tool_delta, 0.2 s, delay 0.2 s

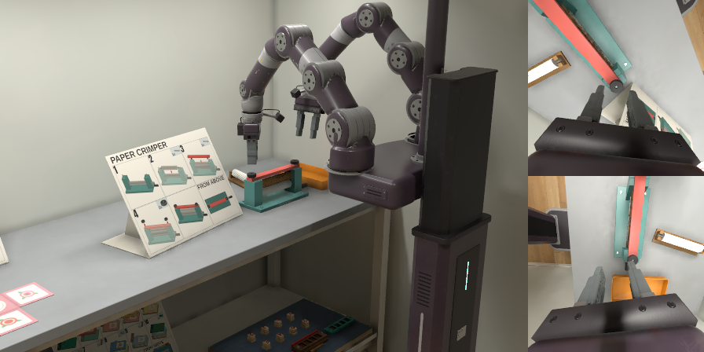R 141 557 2250, -13 98 -14, -86 -4 51, 42. L -37 608 2131, 0 100 0, -5 0 -100, 42. Base. Camera 777, 0 30 95, 100 0 0

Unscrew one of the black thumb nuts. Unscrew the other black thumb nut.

R488544552503479509500 L500500500500500602500 B500500500
